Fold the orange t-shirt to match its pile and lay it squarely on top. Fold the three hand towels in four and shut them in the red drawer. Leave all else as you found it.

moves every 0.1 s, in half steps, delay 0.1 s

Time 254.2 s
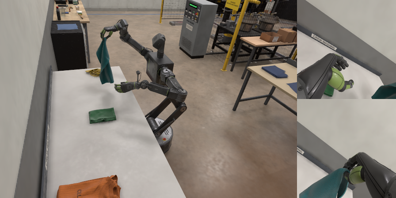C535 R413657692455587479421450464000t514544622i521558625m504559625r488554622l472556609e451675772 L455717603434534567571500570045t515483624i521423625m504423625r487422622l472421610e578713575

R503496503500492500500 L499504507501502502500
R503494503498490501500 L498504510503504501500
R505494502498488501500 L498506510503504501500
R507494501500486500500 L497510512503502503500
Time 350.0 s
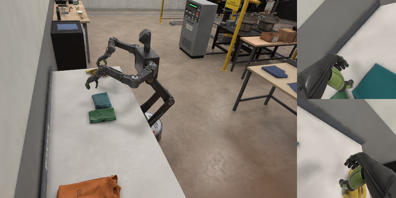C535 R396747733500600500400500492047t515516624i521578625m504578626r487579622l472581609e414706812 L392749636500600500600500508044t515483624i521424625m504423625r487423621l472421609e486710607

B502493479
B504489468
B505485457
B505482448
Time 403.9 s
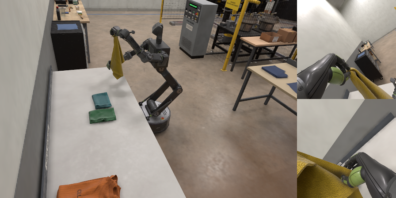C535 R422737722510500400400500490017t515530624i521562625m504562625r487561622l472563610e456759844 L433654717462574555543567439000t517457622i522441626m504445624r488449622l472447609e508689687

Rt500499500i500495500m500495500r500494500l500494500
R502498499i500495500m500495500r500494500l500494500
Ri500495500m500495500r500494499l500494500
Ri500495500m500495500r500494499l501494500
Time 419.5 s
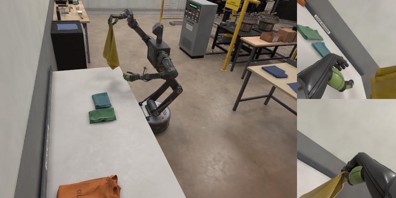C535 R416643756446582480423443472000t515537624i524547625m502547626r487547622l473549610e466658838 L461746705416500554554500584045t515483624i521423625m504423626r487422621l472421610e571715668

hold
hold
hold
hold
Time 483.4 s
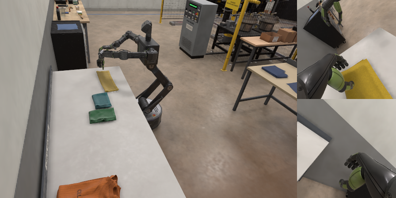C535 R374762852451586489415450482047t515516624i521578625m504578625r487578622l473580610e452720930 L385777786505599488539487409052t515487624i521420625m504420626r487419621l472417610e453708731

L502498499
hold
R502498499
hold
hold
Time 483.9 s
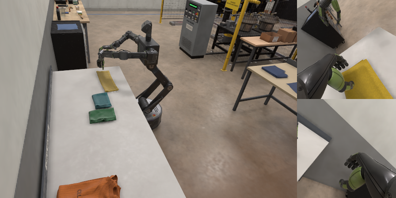C535 R374762852451586490415450482047t515516624i521578625m504578625r487578622l473580610e452720930 L385777786505599487538486409052t515487624i521420625m504420626r487419621l472417610e452710733

L504502500
L507508501500502500500
L508518503
L510522507
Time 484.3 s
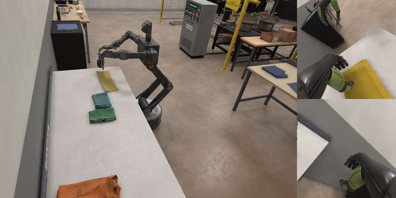C535 R374762852451587490415450483047t515516624i521578625m504578625r487578622l473580610e452720930 L385778787505599487538486409052t515487624i521420625m504420626r487419621l472417610e452710733

L510524507
L508524503500502500500
L507526501
L504526500
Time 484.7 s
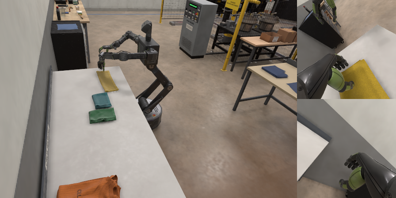C535 R374762852451587490415450483047t515516624i521578625m504578625r487578622l473580610e452720930 L386784788506599487537486408052t515487624i521420625m504420626r487419621l472417610e452713733

L502526499
L504526498
L504520498
L504516498e499506507
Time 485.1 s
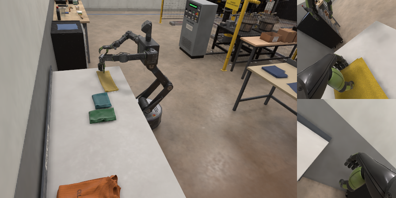C535 R374762852451587490415450483047t515516624i521578625m504578625r487578622l473580610e452720930 L387790788506599487537486408052t515487624i521420625m504420625r487419621l472417610e452717734

hold
Lm501498501
Lm501497502
Li500498501
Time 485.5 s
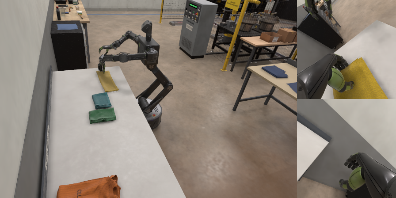C535 R374762853451586490415450483047t515516624i521578625m504578625r487578622l473580610e452720930 L386791789504599488537487408050t515487624i521421625m504422624r487419621l472417610e452718734

Lt500499500i499499501m500498502r500503500l500503500
Lt500494500i499502500m500500501r500507500l500507500
L506512493t501488499i499506499m500502500
Lt501481497i500510499m500504500
L507510490495500498500t501478495i500512498m500506500r500504500l500503500
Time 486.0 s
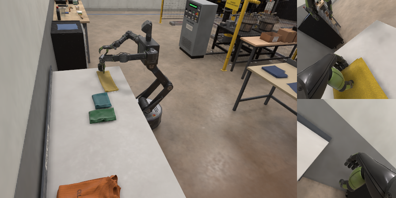C535 R374762852451586490415450483047t515516624i521578625m504578625r487578622l473580610e452720930 L386791789504599488537487408044t515482624i521423625m504423624r487425622l472423610e452718734

Lt501483495i500511498m500506500r500505500l500504500
L507508490497500497500t501490498i500508499m500505501r500506500l501506500
L506506493497500497500t500498500i500504500r500506500l501506500
L506506493t500500501i500503500m500501501r500505500l500505499
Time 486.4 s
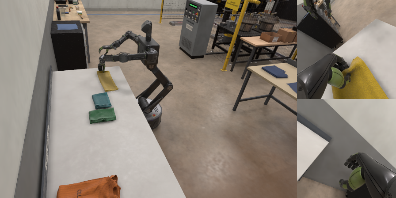C535 R374762852451587490415450483047t515516624i521578625m504578625r487578622l473580610e452720930 L387791788505599487537486408013t516462620i521435623m504433623r487431621l472428610e452718734

L506506493497500497500t500501501m500501501r500504500l500505499
L505506491497500497500t500500501i500503500r500503500
L505506491t500496499i500504499m500501501r500503500l500503500
L505506491497500499500t500494498i500505499m500502501
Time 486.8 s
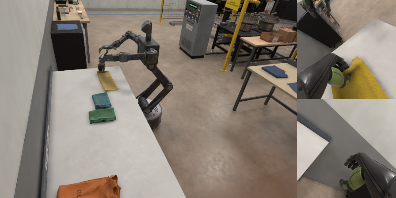C535 R374762853451586490415450483047t515516624i521578625m504578625r487578622l473580610e452720930 L387791788506599485537484408012t516463621i521436624m504435623r487436621l472434609e452717735

Lt501489496i500508498m500503500r500502500l500502500
L506506493496500500500t501489496
L506506493t501488496i500508498m500502500r500502500l500501500
L505506491497500497500i499508498m500502500l500501500
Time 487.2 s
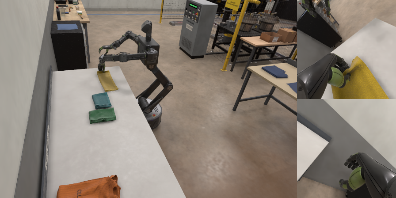C535 R374762852451586490415450483047t515516624i521578625m504578625r487578622l473580610e452720930 L387791787506599484537483409008t516461621i521438624m504438623r487439621l472437609e452717735

Li499509498l500501500
L506506493t502488496m500503500r500501500l500502500
L505506491497500499500r500502500
L505506491t502487495i500510497m500503500l500502500
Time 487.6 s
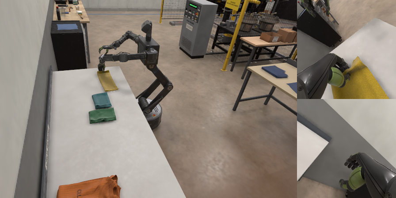C535 R374762853451586490415450483047t515516624i521578625m504578625r487578622l473580610e452720930 L387791786507598483537482409007t515461621i520439624m504439623r487440621l472438609e452717735

L505506491495500498500m500504500r500502500
L505506491t502486495
L506506493l500501500
Li499510497r500501500
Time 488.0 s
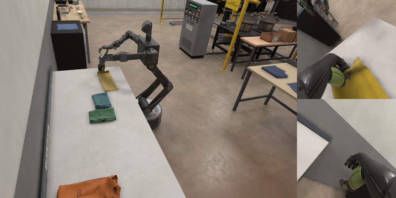C535 R374762852451586490415450483047t515516624i521578625m504578625r487578622l473580610e452720930 L387791786508598481537480409006t515461622i521439624m504441624r487442621l472440609e452716735

Lt502485494i499511497m500504499l500502500
Lr500501500
Lr500501500
Li500511496m500504499
Lr500501500
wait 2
L505494491500500500500r500501500
L506480489503500501500
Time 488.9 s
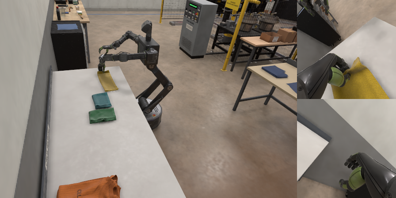C535 R374762852451586490415450483047t515516624i521578625m504578625r487578622l473580610e452720930 L388791786508598481537480409005t515461622i521440625m504441624r487444622l472442609e452716735

L508462488505500502500i500511497
L509450485508500503500t502484494
L510444483510500502500l500501500e512472468
L511446480510500502500i499511496m500505499r500501500e514472468
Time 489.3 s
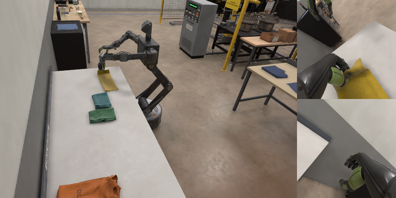C535 R374762852451587490415450483047t515516624i521578625m504578625r487578622l473580610e452720930 L389785783506599485537483408005t515461622i521441625m504441624r487444622l472442609e454713730

L510450478511502504500t502483494i499512496l500502500
L511454475511500504500m501506498r500502500
L513456470511500504500t502483493i499513496
L515456465512500503500t502483493m501506498l500501500
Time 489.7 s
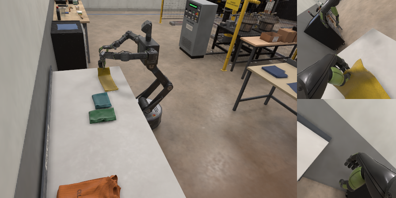C535 R374762852451586490415450483047t515516624i521578625m504578625r487578622l473580610e452720930 L390774779503600492537492407004t515460623i521440625m504441625r487445622l472444609e458708721

L517458460512500503500i499514495m500507498r500501500
L518458457513500505500r500501500e532492453
L519464454513500505500t502482493m500507497l500501500e533494455
L519468454512500503500r500501500
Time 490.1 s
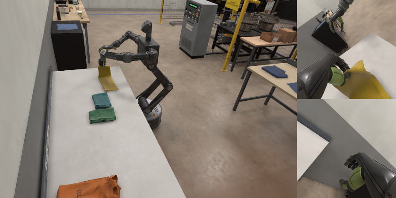C535 R374762852451587490415450483047t515516624i521578625m504578625r487578622l473580610e452720930 L393765771499600501537501407004t515460623i521440626m504442626r487446622l472445609e464706711

L521474454512500503500i500515495
L521480454513500505500r500501499
L521484449513500505500
L523486448513500505500t502482492m500508497r500501500l500501500
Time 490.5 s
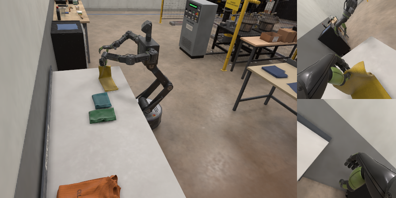C535 R374762852451587490415450483047t515516624i521578625m504578625r487578622l473580610e452720930 L397760762495599510537511408004t515460623i522440626m504442626r487447622l472446609e472707701

L523490448513498505500e541512464
L523490448515498504500
L522490446515500504500t502481492
L522492446513500505500
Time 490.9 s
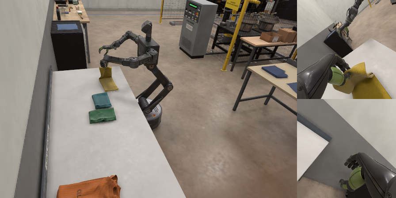C535 R374762852451587490415450483047t515516624i521578625m504578625r487578622l473580610e452721930 L401758753492598519537521409003t516459623i522440626m504442626r487448622l472446609e482711693

L523496448513498505500r500501500
L524498450513498505500
L524504450512500503500e536520482
L521508449512500503500e527514486
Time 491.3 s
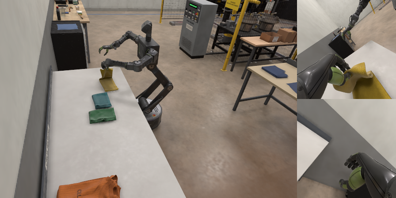C535 R374762852451586490415450483047t515516624i521578625m504578625r487578622l473580610e452720930 L406757741487595530537532413003t515459623i522440626m503442626r487448622l472447609e491716687

L520516452513500505500i498516494e527522488
L522522451513500505500e528536490
L521524454513502505500e524540494
L521530454511500504500e523544497
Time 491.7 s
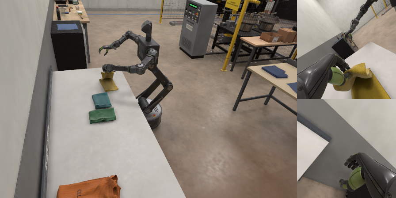C535 R374762852451586490415450483047t515516624i521578625m504578625r487578622l473580610e452720930 L411760730484591539535542416003t515459623i522440626m503442626r487448622l472447609e498721685

L520530456511500504500e522542499
L518530457511500504500e516538502
L517530460511500504500e511538504
L518532461511500504500e510538507
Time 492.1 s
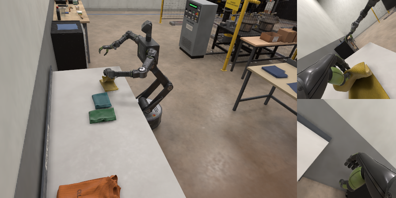C535 R374762852451587490415450482047t515516624i521578625m504578625r487578622l473580610e452720930 L415766721481587546534550420003t515459623i522440626m503441626r487448622l472447609e502730684

L517534464511500504500e506536508
L517538464511500504500e500536511
L516540467508500503500e497538512
L515540469508500503500e496536515
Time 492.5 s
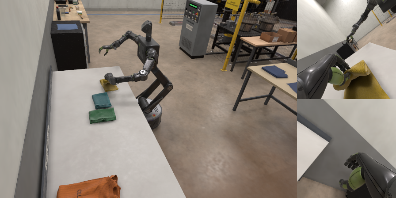C535 R374762852451586490415450483047t515516624i521578625m504578625r487578622l473580610e452720930 L418773714478583552532556424003t515459623i522440626m503441626r487448622l472447609e504738686

L513534475e493530514
L508524483505502502500
L506512493
hold
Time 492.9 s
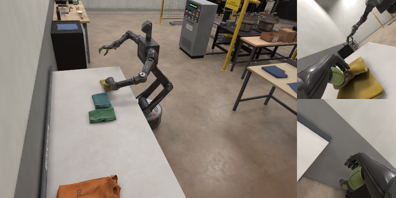C535 R374762852451586490415450482047t515516624i521578625m504578625r487578622l473580610e452720930 L421781708477579557531561427003t515459623i522440626m503441626r487448622l472447609e503744689

hold
hold
hold
L500498500
L499498498
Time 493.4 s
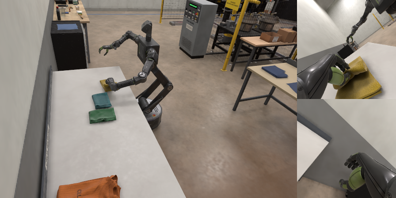C535 R374762852451586490415450482047t515516624i521578625m504578625r487578622l473580610e452720930 L421782707477579557530562427003t515459623i522440626m503441626r487448622l472447609e502745689

hold
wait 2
L504500498
L503502497t502482493i498516494
Lt502487496i498513496m501507497r500499499l500499500
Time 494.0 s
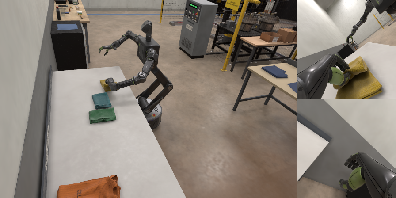C535 R374762852451587490415450482047t515516624i521578625m504578625r487578622l473580610e452720930 L421782707477579557530561427003t515459623i522440626m503441626r487448622l472447609e502745689

L502498499t501499500i499505498m501502499r500494500l500494501
Lt500507501i499501499m501499499r501493499l500493500
L504496498t500507501i500500499m500498499r500493500l500493500
Lt500506501l500495500
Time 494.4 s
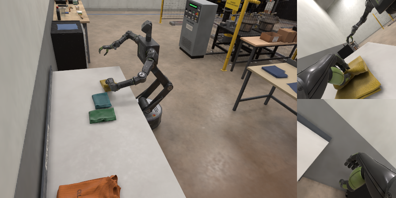C535 R374762852451587490415450482047t515516624i521578625m504578625r487578622l473580610e452720930 L421783707477579557530562427007t515462624i521440626m504441626r487444622l472442609e502745689

Lt500504500
Lt500501500r500499500
Lt500502500i500497500m500497500r500496500l500497500
hold
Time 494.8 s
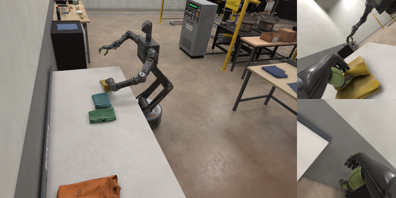C535 R374762852451587490415450482047t515516624i521578625m504578625r487578622l473580610e452720930 L421782706477579557530562427014t515468624i521440626m504439625r487439622l472437609e502745689

hold
hold
L502496499t500503500i500497500m500497500r500497500l500497500
hold
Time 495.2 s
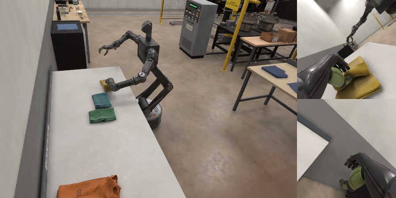C535 R374762852451587490415450482047t515516624i521578625m504578625r487578622l473580610e452720930 L421782706477579557530562427018t515470625i521437626m504436625r487436622l472434609e502745689

hold
hold
Lt500503500i500496500m500497500r500497500l500496500
L502496499t500503500
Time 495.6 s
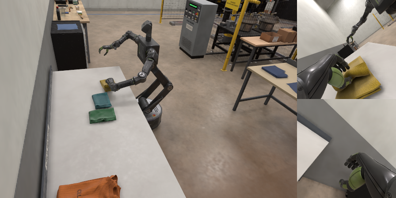C535 R374762852451587490415450482047t515516624i521578625m504578625r487578622l473580610e452720930 L421782706477579557530562427024t515473625i521434626m504434625r487433622l472432609e502744689

hold
hold
L504498498t500501500m500499500r500499500
L505498491
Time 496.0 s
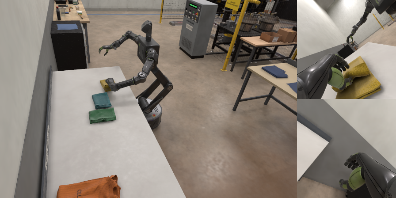C535 R374762852451587490415450482047t515516624i521578625m504578625r487578622l473580610e452720930 L421782706477579557530562427029t515475625i521431626m504431625r487430622l472428609e502744689

L508496483t500502500i500499500m500499500r500499500l500499500
L511494475m500499500
L514492468i500498500m500498500r500499500l500498500
L515490465m500499500
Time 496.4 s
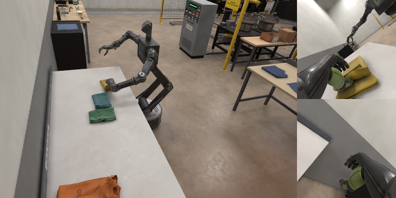C535 R374762852451587490415450482047t515516624i521578625m504578625r487578622l473580610e452720930 L423782703477579557530562427032t514477625i521430626m504430625r487429622l472427609e502744689

L516488467t501502500m500498500r500498500
L515486469497498499500
L513482470495498498500t500502500i500499500m500498500r500498500l500498500
L514476472495498498500
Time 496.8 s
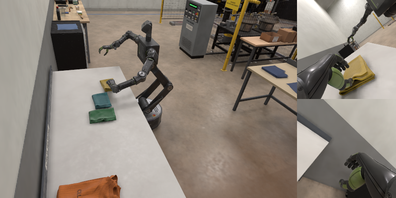C535 R374762852451587490415450482047t515516624i521578625m504578625r487578622l473580610e452720930 L426779695476579556531561427035t515478625i521428626m504428625r487427622l472426609e501742688

L515470474495496498500t500502500i500498500m500499500r501498500l500498500
L514468476495496498500m500499500
L513466479495498498500t500502500i500498500m500499500l501498500
L512466484494496496500m500499500r500499500
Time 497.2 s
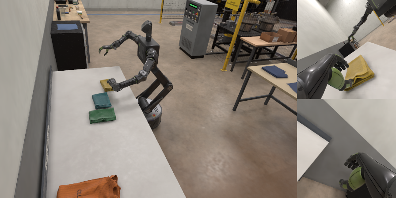C535 R374762852451586490415450482047t515516624i521578625m504578625r487578622l473580610e452720930 L429773689477582552534557425039t515480625i521426626m504426626r488425622l472424609e504739686

L513466485492494497500i500499500m500499500
L513464490492494497500t500501500m500499500
L512460493492494497500t500501500i500499500m500498500r500499500l500499500
L513460494492492497500t500501500m500499500
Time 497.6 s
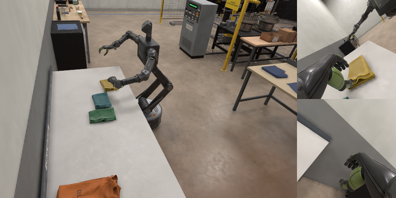C535 R374762852451586490415450482047t515516624i521578625m504578625r487578622l473580610e452720930 L431766686477585547538552424041t515481625i521425626m504425626r488425622l473422609e509735684

L511462495494492496500t500501500i499499500m500499500r500499500
L510468498495494498500r500499500
L507474501495496498500i500499500
L505484502497498499500
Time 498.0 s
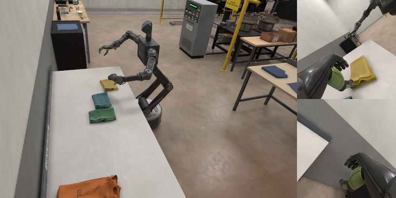C535 R374762852451586490415450482047t515516624i521578625m504578625r487578622l473580610e452720930 L433759685477588541543547423043t515482625i521424626m504424626r488424622l473422609e514731681

hold
hold
hold
B497500500
B490500500
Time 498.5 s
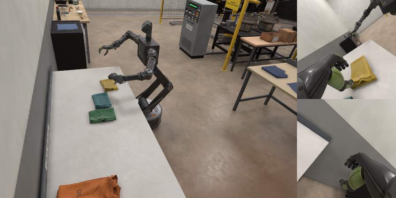C535 R374762852451587490415450482047t515516624i521578625m504578625r487578622l473580610e452720930 L433758685477588541544547423043t515482625i521424626m504424626r488423622l473422609e516730681

B479500500
B467500500
B457500500
B448500500
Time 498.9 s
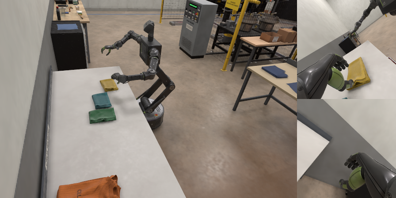C535 R383762855451587490415450482047t515516624i521578625m504578625r487578622l473580610e460720933 L443758688477588541544547423043t515482625i521424626m504424626r488423622l473422609e524730684

B442500501
B438500501
B434500500
B433500500
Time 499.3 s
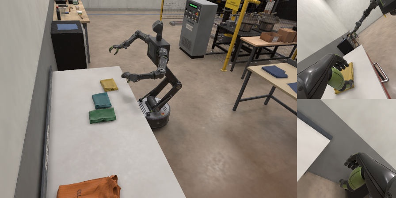C535 R404762863451586490415450482047t515516624i521578625m504578625r487578622l473580610e483720941 L464758695477588541544547423044t515482625i521424626m504424626r488423622l473422609e547730692

B434500500
B438500501
B443500500
B451500500
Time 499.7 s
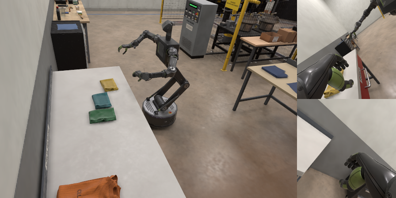C535 R434762873451586490415450482047t515516624i521578625m504578625r487578622l473580610e509720950 L494758706477588541544547423044t515482625i521424626m504424626r488423622l473422609e573730701

B459500500
B470500501
B480500500
hold
